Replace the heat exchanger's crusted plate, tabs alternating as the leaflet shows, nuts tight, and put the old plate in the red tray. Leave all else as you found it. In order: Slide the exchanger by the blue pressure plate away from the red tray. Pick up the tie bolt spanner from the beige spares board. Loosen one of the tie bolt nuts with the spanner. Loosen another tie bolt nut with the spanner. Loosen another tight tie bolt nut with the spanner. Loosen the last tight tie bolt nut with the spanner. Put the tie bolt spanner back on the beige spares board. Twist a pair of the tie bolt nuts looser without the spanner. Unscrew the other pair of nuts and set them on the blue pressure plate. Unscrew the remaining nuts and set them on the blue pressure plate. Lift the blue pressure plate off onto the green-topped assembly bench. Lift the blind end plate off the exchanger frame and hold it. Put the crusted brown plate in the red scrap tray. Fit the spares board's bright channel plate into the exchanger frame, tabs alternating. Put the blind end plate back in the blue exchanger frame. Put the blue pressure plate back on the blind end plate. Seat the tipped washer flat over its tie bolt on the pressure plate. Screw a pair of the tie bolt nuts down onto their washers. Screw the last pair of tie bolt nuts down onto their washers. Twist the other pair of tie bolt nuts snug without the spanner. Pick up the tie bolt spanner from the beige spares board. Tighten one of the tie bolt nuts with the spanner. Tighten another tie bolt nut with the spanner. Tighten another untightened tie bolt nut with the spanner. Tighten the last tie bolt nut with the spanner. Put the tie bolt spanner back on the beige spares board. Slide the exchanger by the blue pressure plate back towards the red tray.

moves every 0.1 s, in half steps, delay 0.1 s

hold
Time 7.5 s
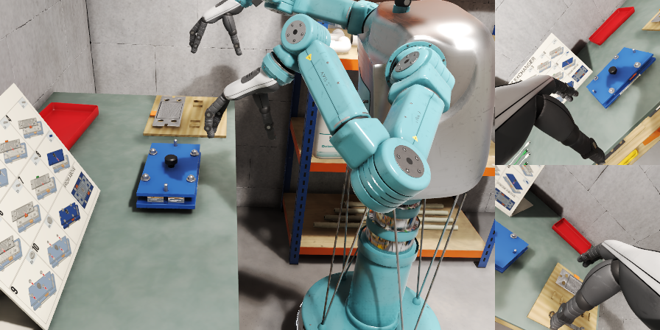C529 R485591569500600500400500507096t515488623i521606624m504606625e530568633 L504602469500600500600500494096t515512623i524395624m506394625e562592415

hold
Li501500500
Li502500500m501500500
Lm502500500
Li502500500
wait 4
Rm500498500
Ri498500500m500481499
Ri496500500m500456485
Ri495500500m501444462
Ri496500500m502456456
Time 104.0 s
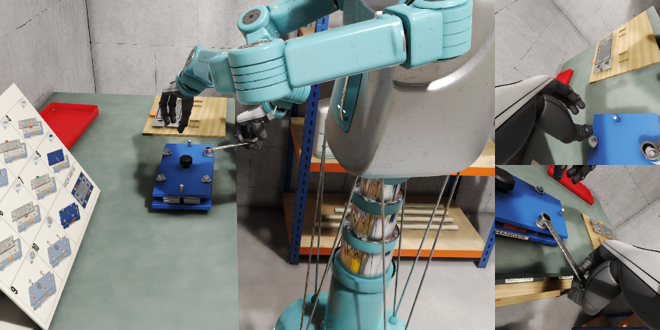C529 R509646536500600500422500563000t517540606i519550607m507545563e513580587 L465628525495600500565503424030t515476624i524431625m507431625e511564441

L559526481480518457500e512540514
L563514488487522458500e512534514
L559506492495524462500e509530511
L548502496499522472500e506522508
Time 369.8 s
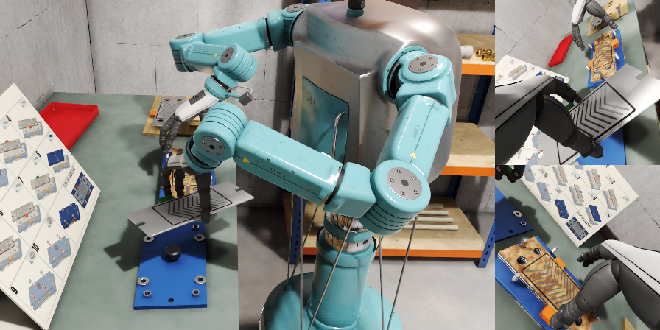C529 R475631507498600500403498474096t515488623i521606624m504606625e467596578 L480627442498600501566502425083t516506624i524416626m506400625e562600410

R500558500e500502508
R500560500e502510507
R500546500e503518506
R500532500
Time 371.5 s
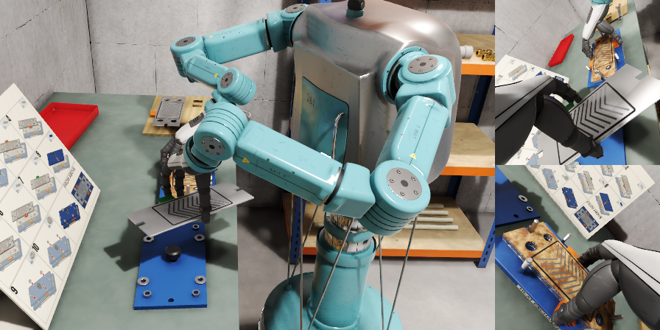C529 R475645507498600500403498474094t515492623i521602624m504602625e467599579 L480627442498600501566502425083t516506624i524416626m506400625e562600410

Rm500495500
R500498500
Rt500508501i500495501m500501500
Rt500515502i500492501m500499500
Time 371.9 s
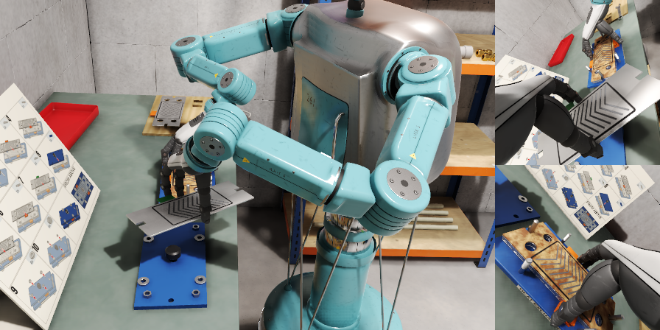C529 R475645507498600500403498474094t516491624i521602625m504599625e467599579 L480627442498600501566502425083t516506624i524416626m506400625e562600410

Rt500520502i500488502m500496500
Rm500494500
Rt499518502i500487502
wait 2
R500496500
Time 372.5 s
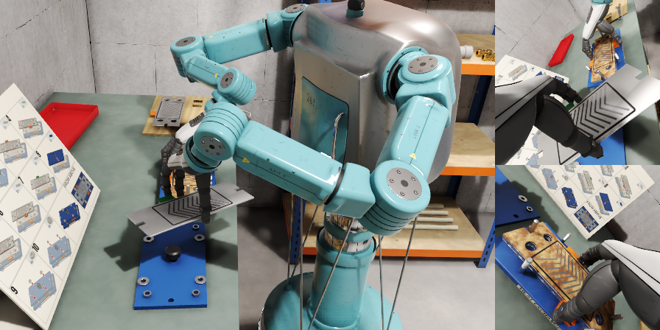C529 R475645507498600500403498475092t516494624i521601625m504600625e467599579 L480627442498600501566502425083t516506624i524416626m506400625e562600410

R500492500
R500486500
R500480500
R500474500
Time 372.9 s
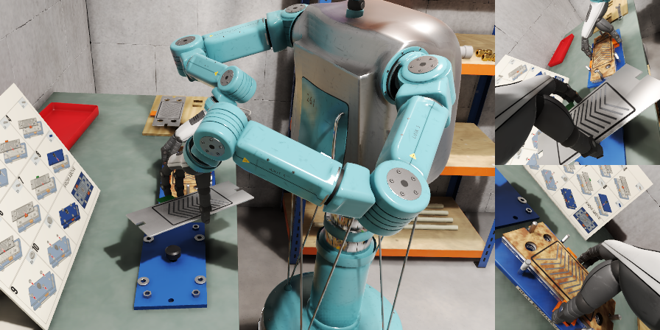C529 R475643507498600500403498475092t516494624i521601625m504600625e467598579 L480627442498600501566502425083t516506624i524416626m506400625e562600410

R500468500
R500464500e491466497
R500458500e490450496
R500452500e490440493
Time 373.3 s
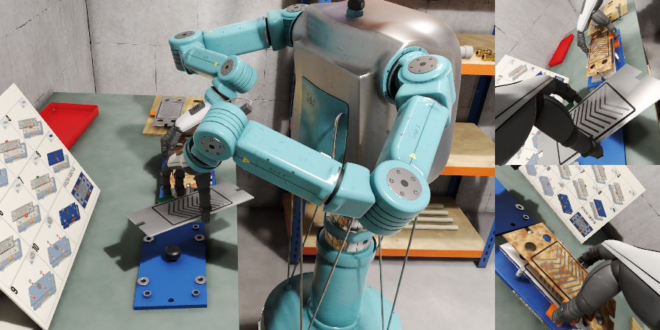C529 R475635507498600500403498475092t515494624i521601625m504600625e466592578 L480627442498600501566502425083t516506624i524416626m506400625e562600410

R501452501e490442496
R500468500e494462497
R500486500e497484500
hold
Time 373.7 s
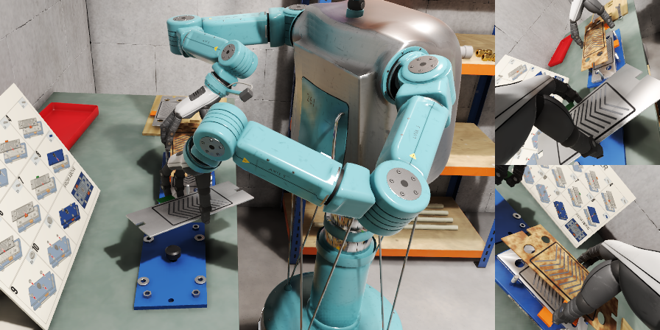C529 R475629507498600500403498474091t515494624i521601625m504600625e464584578 L480627442498600501566502425083t516506624i524416626m506400625e562600410

hold
hold
R469496518500502500500e497476533
R440492537e496466565
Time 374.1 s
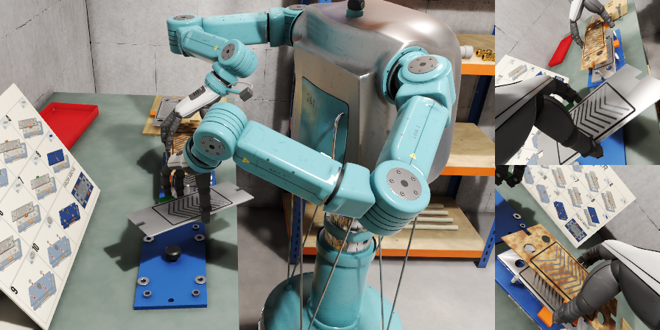C529 R473629508498600500403498475091t515494624i521601625m504600625e464583580 L480627442498600501566502425083t516506624i524416626m506400625e562600410

R422490551499504499500t502518503m500494501e500474585
R420494553499504499500e505490582
R413496555497506500500e510494583
R408496559e515504580
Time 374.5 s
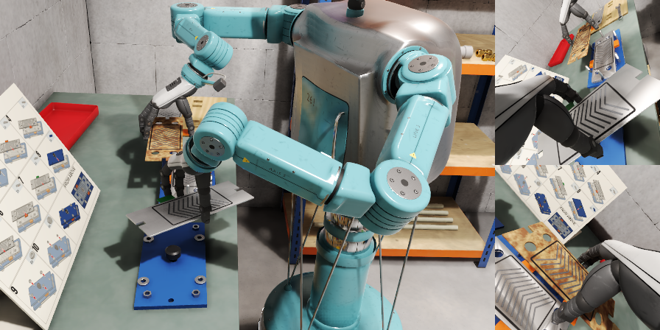C529 R456627519499600499403499478092t516493624i521601625m504599626e465579597 L480627442498600501566502425083t516506624i524416626m506400625e562600410

R404498564499506501500
R402500564499506501500
R399502564499506501500
R397502565499506501500
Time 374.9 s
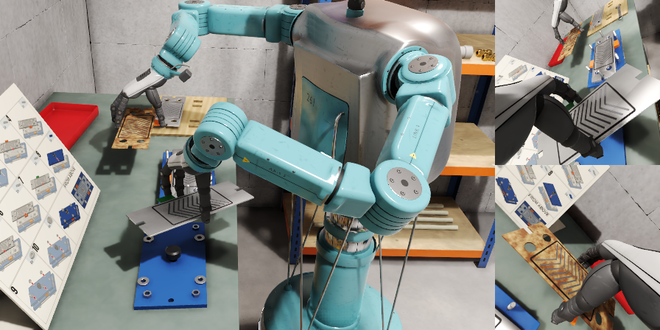C529 R436627532498600498402498481092t516493624i521601625m504599626e469580611 L480627442498600501566502425083t516506624i524416626m506400625e562600410

R396506567499506501500
R396506567497506500500e514496529
R396508567497506500500
R396508567499506501500
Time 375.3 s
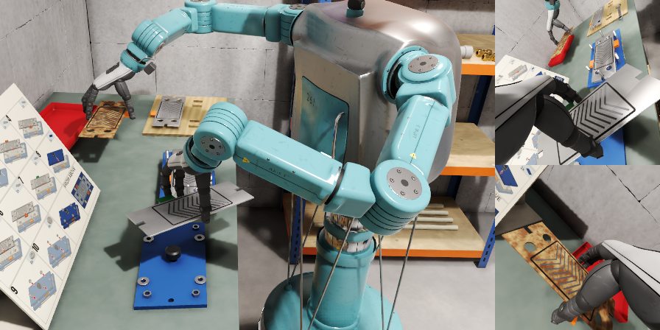C529 R414629546499600497401498485092t516493624i521601625m504599626e471580617 L480627442498600501566502425083t516506624i524416626m506400625e562599410

R399512567
R402512564499504501500
R404516561499506501500 L500498500t499485502i499508499m501510501
R410520558499506501500
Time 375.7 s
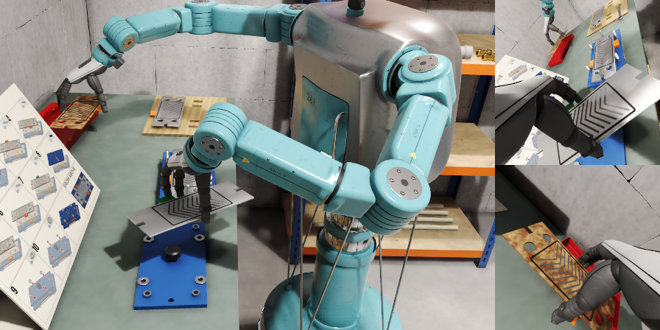C529 R393632559499600496401498489092t516493624i521601625m504599626e471582616 L480627442498600501566502425083t516506624i524416626m506400625e562600410

R414522554499506501500
R418526549
R428534542499504501500
R440538534499504501500
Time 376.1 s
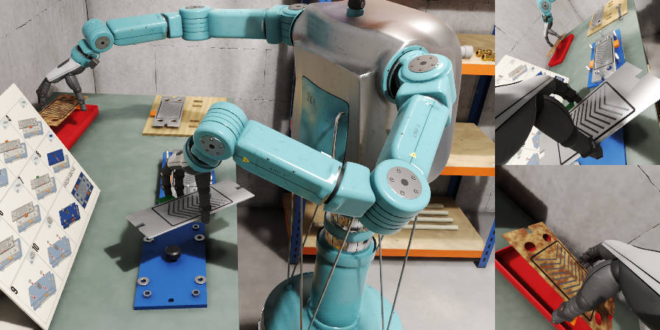C529 R376637570498600495400498492092t516493624i521601625m504599626e467585606 L480627442498600501566502425083t515506624i523416625m507400626e562599410

R464526521
R487510505 Lt501484502m499509500
hold
hold
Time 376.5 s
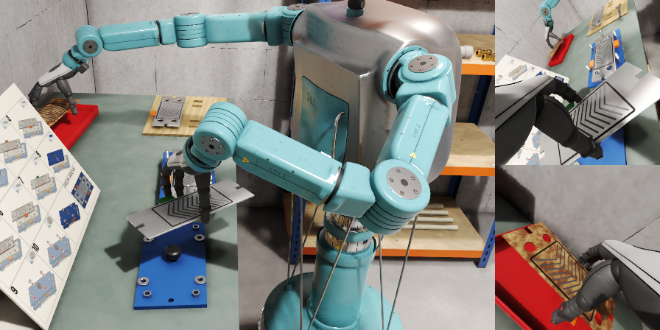C529 R372641573498600495400498493092t516493624i521601625m504599626e466586599 L480627442498600501566502425083t515506624i523416625m507400626e562599410

hold
R501520501
R502538504
R500546503
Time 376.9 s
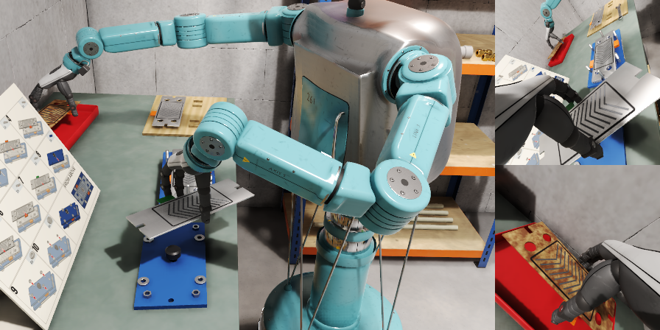C529 R372645573498600495400498493092t516493624i521601625m504599626e466588599 L480627442498600501566502425083t515506624i523416625m506400625e562599410

R500538500
R500530497t500518502
R500522500
R500518500
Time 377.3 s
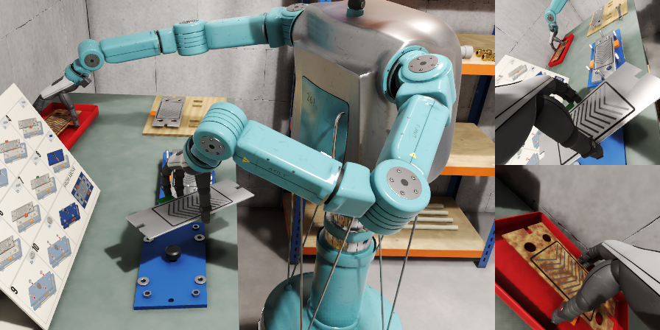C529 R372651573498600495400498493092t516494624i521601625m504599626e466592596 L480627442498600501566502425083t515506624i523416625m506400625e562599410

R500514500
hold
hold
hold
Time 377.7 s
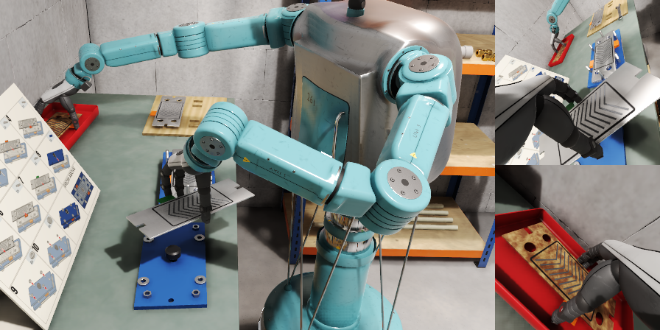C529 R372653573498600495400497493092t516493624i521601625m504599626e466592595 L480627442498600501566502425083t515506624i523416625m506400625e562599410

R500504500t500509501i499494501m500497500
Rt500501500i500501500m500500501
Rt500499500m500501500
Rt500499500i500502500m500502500
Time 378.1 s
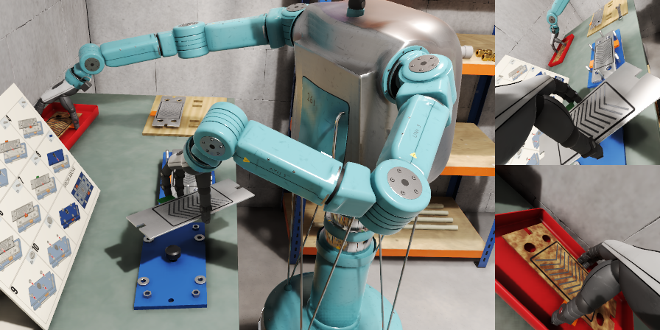C529 R372653573497600495400497493094t515492624i521602625m504600626e466592595 L480627442498600501566502425083t515506624i523416625m506400625e562599410

Rt500499500i500502500m500503500
Rt500498500i500503500m500504500
Rt500495499i500503499m500508500
Rm500509500
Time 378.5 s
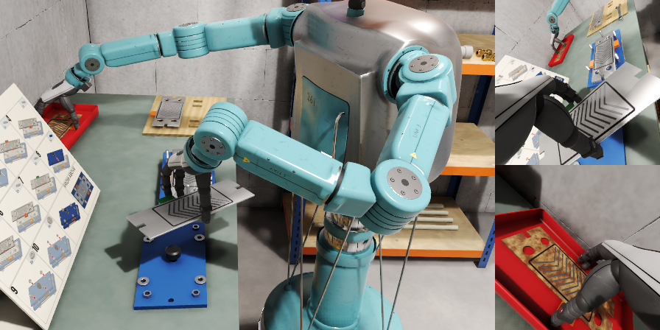C529 R372653573497600495400497493096t515489624i521605625m504601626e466592595 L480627442498600501566502425083t515506624i523416625m506400625e562600410

Rt500496499m500509500
Rt500499500m500507499
Rt500501500i500503499
hold
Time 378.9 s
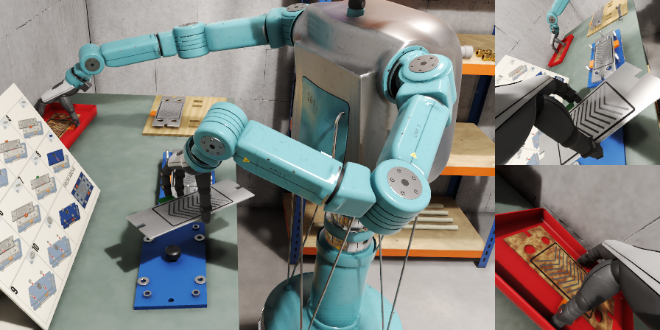C529 R372653573497600495400497493096t515487623i521604625m504608626e466593595 L480627442498600501566502425083t515506624i523416625m506400625e562600410

R501496501m500502499
R501484501
R500466500m500500499e496476519
R500446500m500498500
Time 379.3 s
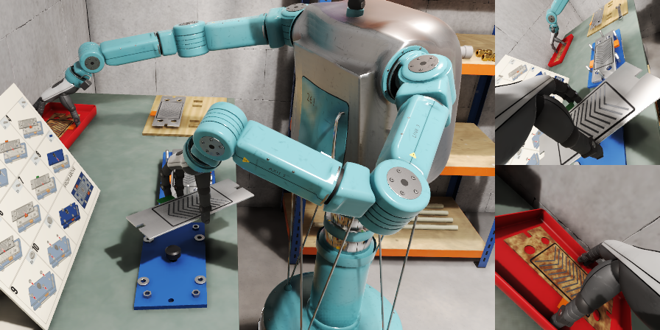C529 R372650573498600495400497493096t515488623i521606624m504610625e466590597 L480627442498600501566502425083t515506624i523416625m506400625e562600410

R513442507m500497500
R540452519m500497501
R565468531501500499500
R585476538
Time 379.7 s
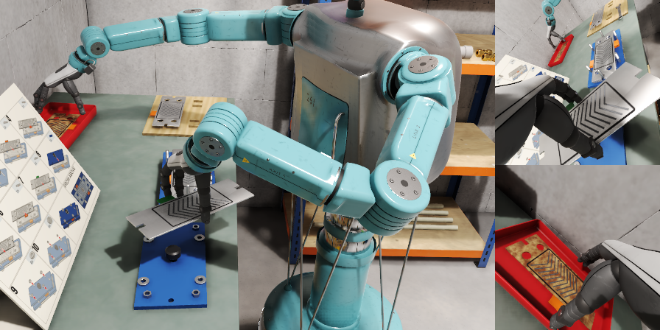C529 R379640577498600496400497493096t515488623i521606624m504607625e470585612 L480627442498600501566502425083t515506624i523416625m506400625e562600410

R599482544501500499500
R609488550
R615492553501500499500
R618494553
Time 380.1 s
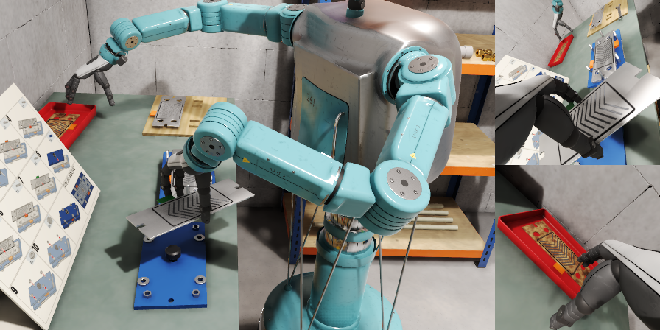C529 R400637587497600497400497494096t515488623i521606624m504606625e483582635 L480627442498600501566502425083t515506624i523416625m506400625e562600410

R618498553503500497500
R618500553
R613504552503502497500
R609508550
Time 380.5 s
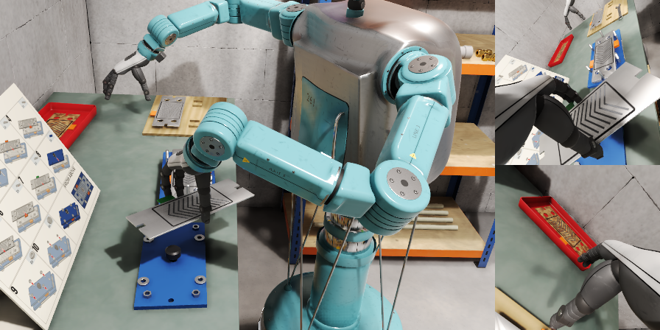C529 R425637597498600499400498494096t515488623i521606624m504606625e502577650 L480627442498600501566502425083t515506624i523416625m506400625e562600410

R602514546501500499500e592480542
R592520542
R575522532501500499500
R543514518
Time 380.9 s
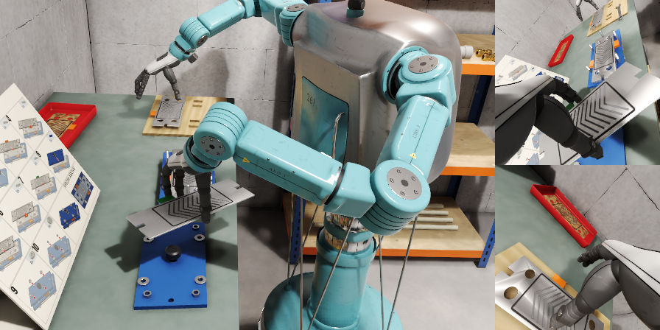C529 R444640606498600500400498494096t515488623i521606624m504606625e520573657 L480627442498600501566502425083t515506624i523416625m506400625e562600410

hold
R501502501
hold
hold
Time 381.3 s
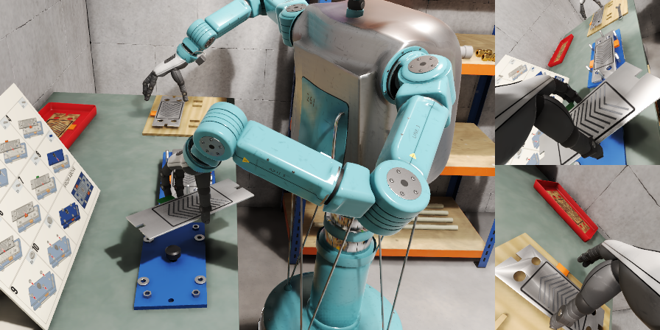C529 R446641607498600500400498494096t515488623i521606624m504606625e521572658 L480627442498600501566502425083t515506624i523416625m506400625e562600410

hold
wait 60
R499520501
R499538504
R500544503
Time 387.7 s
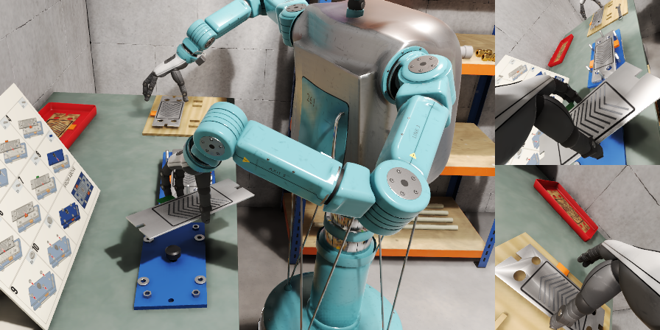C529 R445643607498600500400498494096t515488623i521606624m504606625e520573657 L480627442498600501566502425083t515506624i523416625m506400625e562600410

R500540500
R500532500
R500522500
R500512500
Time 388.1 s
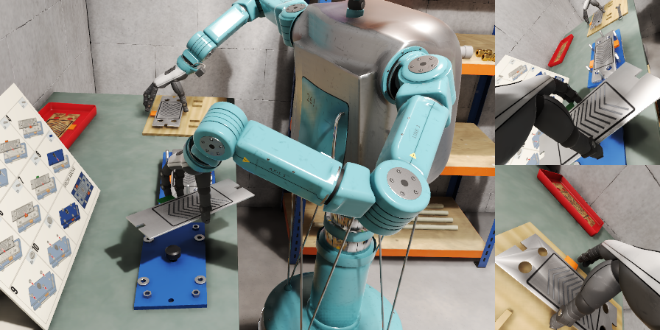C529 R445651607499600500400499494096t515488623i521606624m504606625e517574657 L480627442498600501566502425083t515506624i523416625m506400625e562600410

R500504500
hold
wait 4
Rt499504502i500499501m500499500
Rt500511502i500495501m500495500
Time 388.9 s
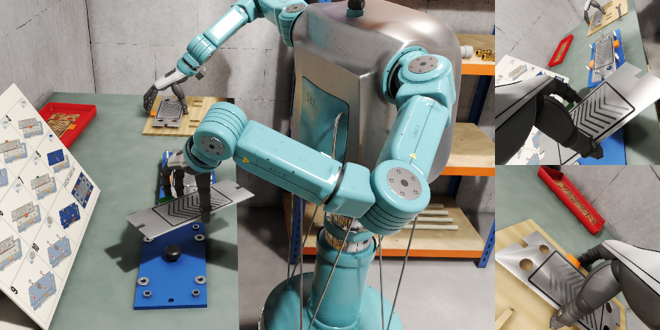C529 R445652607498600500400498494096t515488623i521606624m504606625e517574657 L480627442498600501566502425083t515506624i523416625m506400625e562600410

Rt500510502i500496501
Rt500499500i500493501m500495500
Ri500498501m500495500
Rm500495500
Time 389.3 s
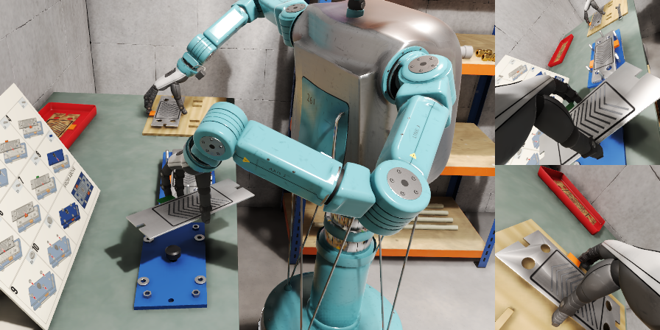C529 R445652607499600500400499494096t515491624i521602625m504601625e517574657 L480627442498600501566502425083t515506624i523416625m506400625e562600410

Rm500495500
Rm499500500
Rt500507502i500496501m500498500
Rt500513503i500492502m500496500
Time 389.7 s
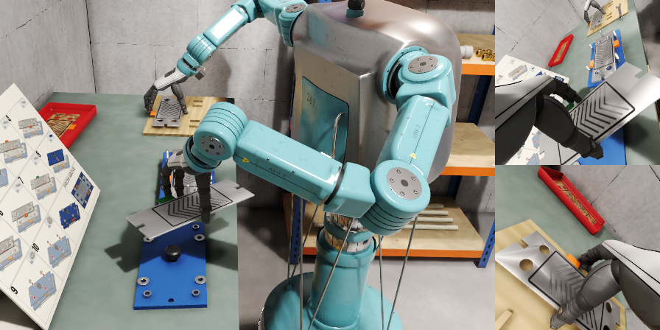C529 R445652607498600500400498494096t515488623i521601626m504598625e517574657 L480627442498600501566502425083t515506624i523416625m506400625e562600410

Rt500517504i500489502m500495500
Rm500494500
Rt501516503i500487501m500492500
Rm500493500
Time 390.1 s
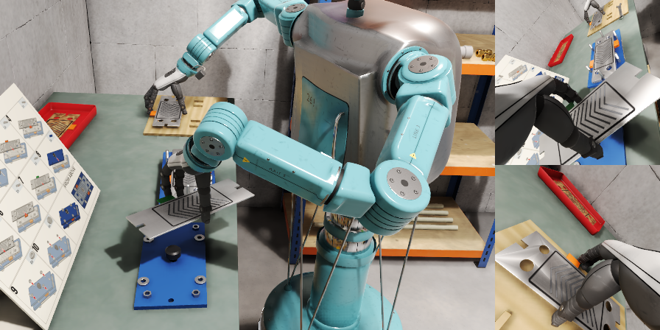C529 R445652607499600500400499494092t514492624i521600626m504597625e517574657 L480627442498600501566502425083t515506624i523416625m506400625e562600410

hold
Ri499488502m500495500
hold
R500498500
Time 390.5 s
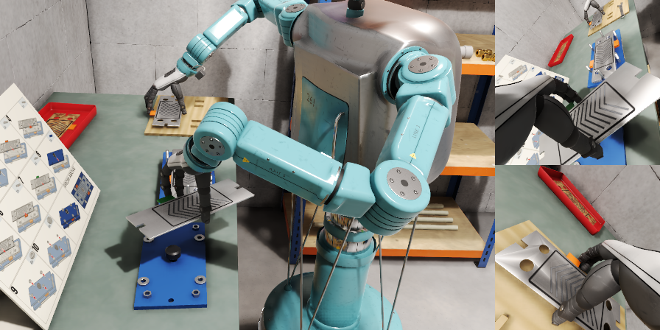C529 R445652607499600500400499494089t515493624i522600625m504594625e517574657 L480627442498600501566502425083t515506624i523416625m506400625e562600410

R500492500
R500486500
R500478500
R500472500
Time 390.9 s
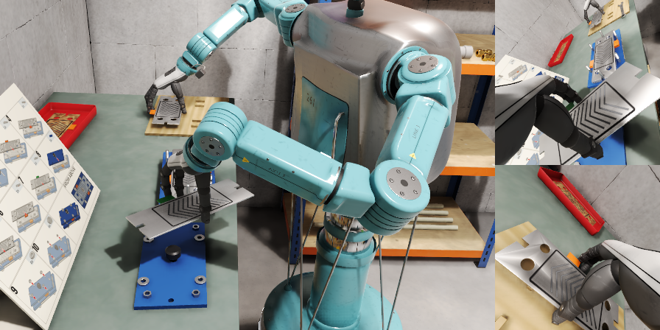C529 R445650607499600500400499494087t515493625i521600625m504591625e518573657 L480627442498600501566502425083t515506624i523416625m506400625e562600410

R500468500
R500464500
R500460500e517502505
R500456500t501513502i499486502
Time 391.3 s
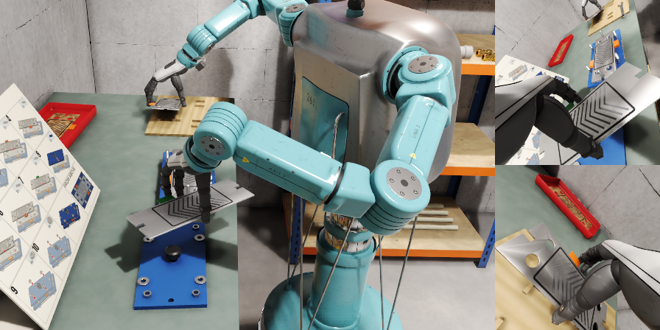C529 R445643607498600500400498494087t515493625i521600625m504591625e521572658 L480627442498600501566502425083t515506624i523416625m506400625e562600410

R500462500
R500478500
R500492500
hold
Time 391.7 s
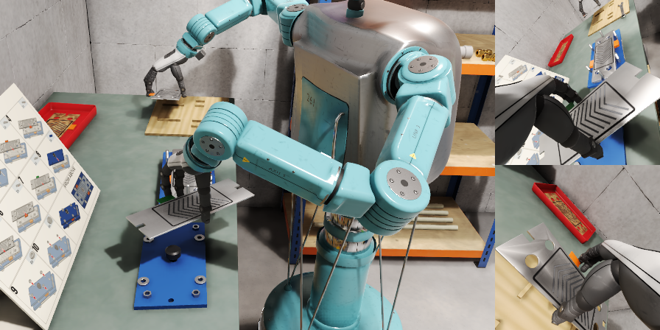C529 R445637607498600500400498494087t515493624i521599625m504591625e522572658 L480627442498600501566502425083t515506624i523416625m506400625e562600410

hold
R500492500t502516503i499485502m500499500
R500484500t502517503i499484502
R500476500t502520503i499481502m500496500
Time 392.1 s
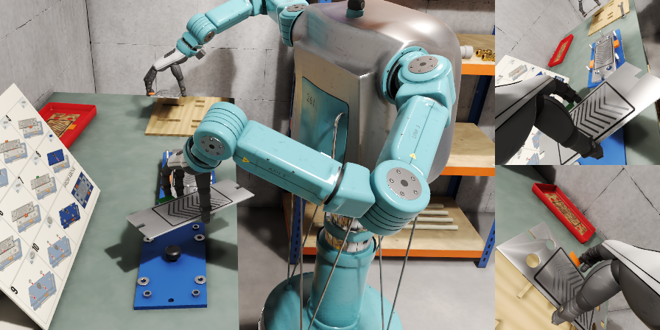C529 R445636607498600500400498494087t515493624i521599625m504591625e523572658 L480627442498600501566502425083t515506624i523416625m506400625e562600410

R501472499500496500500m500496500
R505474483500482500500
R509476464503466500500t501520503
R513480452504454501500
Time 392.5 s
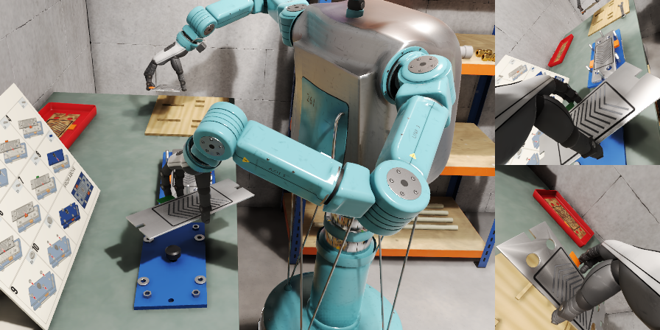C529 R446631605498600500401498486085t516493625i521599625m504587625e523571658 L480627442498600501566502425083t515506624i523416625m506400625e562600410

R515484446504450501500
R518488443503446500500
R519488439504444501500
R519490436503442503500
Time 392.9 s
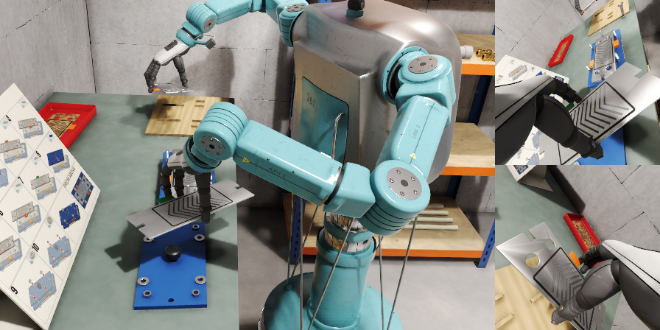C529 R449628594497600502413499451085t516493625i521599625m504587625e520571657 L480627442498600501566502425083t515506624i523416625m506400625e562600410

R521492434503440503500 Lt499484502i500507500m500508500
R519492433503438503500
R521492431503436503500t500520502i500481501
R522494430502434504500
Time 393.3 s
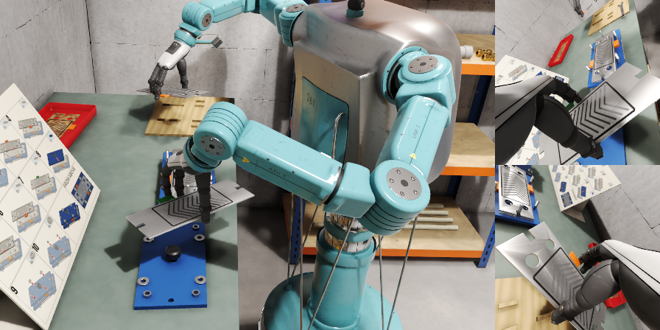C529 R453626580494600503441499419085t516493625i521599625m504587625e512573655 L480627442498600501566502425083t515506624i524416625m506400625e562600410

R523496429503434506500
R522496427503434506500
R523496426500432506500
R522498427500432506500
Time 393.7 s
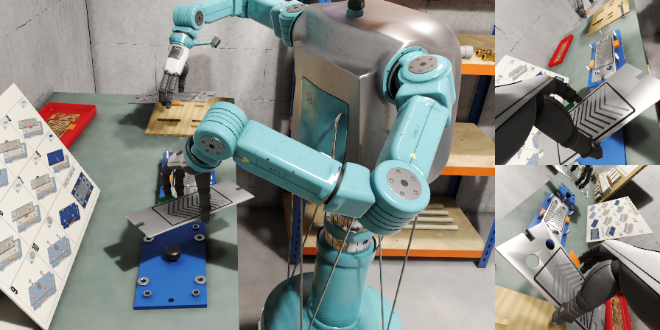C529 R458625565489599501485499401084t514493624i522599625m504587625e500577649 L480627442498600501566502425083t515506624i524416625m506400625e562600410

R522500427500432506500e431514451 Lt501485502
R522500427499432504500
R522500427497432506500
R522502427497432506500
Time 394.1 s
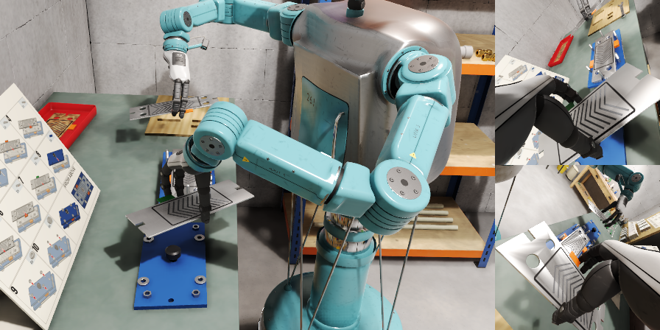C529 R462625550487599494533499406084t514493624i522599625m504587625e485580637 L480627442498600501566502425083t515506624i524416625m506400625e562600410

R522502427497434506500t502519503i498481502
R522502430496434504500
R521504431496436504500
R518504434496438504500e455512411
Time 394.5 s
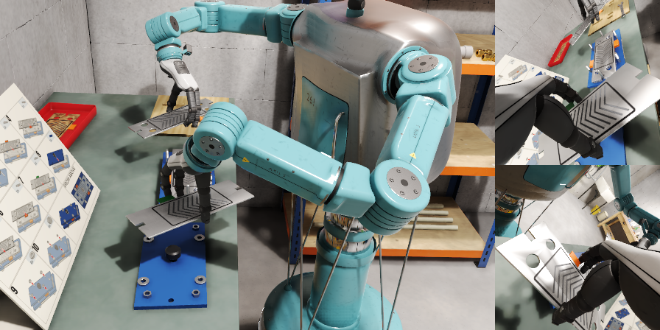C529 R467626534488598486573499432085t515493624i521598625m504587625e473584620 L480627442498600501566502425083t515506624i524416625m506400625e562600410

R518504434496440504500e460504408
R518506437496442504500
R516508439494444503500
R517508441496446502500
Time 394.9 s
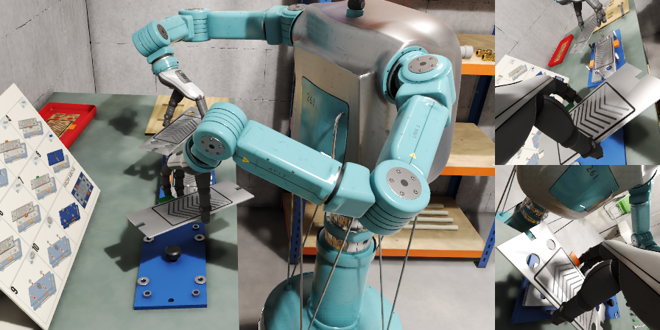C529 R471627521493597479595500469085t515493624i521599625m504587625e466586600 L480627442498600501566502425083t515506624i524416625m506400625e562600410

R515510446496448502500
R514514450496452502500
R511516456496456502500
R506510473499474501500
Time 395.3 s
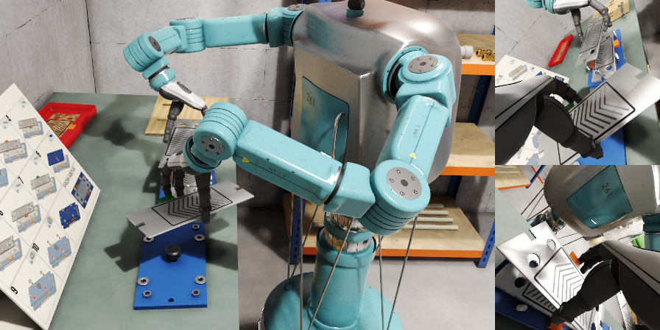C529 R474629509502597475600499505085t515493624i521599625m504587625e465588582 L480627442498600501566502425083t515506624i524416625m506400625e562600410

R503504491500490500500
hold
hold
Lt502485502m499508500
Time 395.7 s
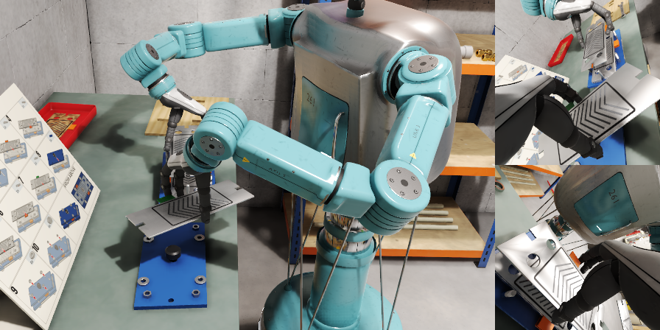C529 R475630507504597475599500514085t515493624i521599625m504587625e465588580 L480627442498600501566502425083t515506624i524416625m506400625e562600410

R501504499499500501500
R501516499496502502500
R501524501496502502500e500508511
R501528501494502503500e500508511
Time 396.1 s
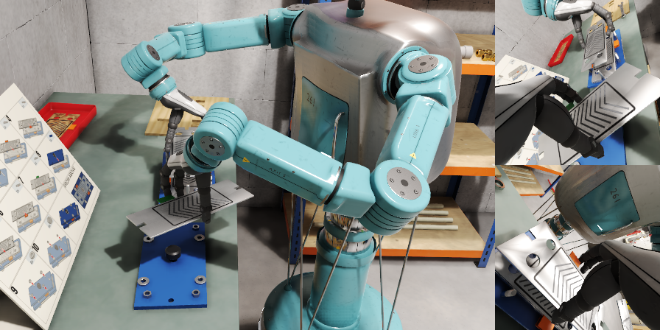C529 R475633507503596473599500513085t515493624i521599625m504587625e465590581 L480627442498600501566502425083t517506624i524416625m506400625e562600410

R501520501 Lt499485502
R503510500497500500500
hold
Rt501518503i500480502
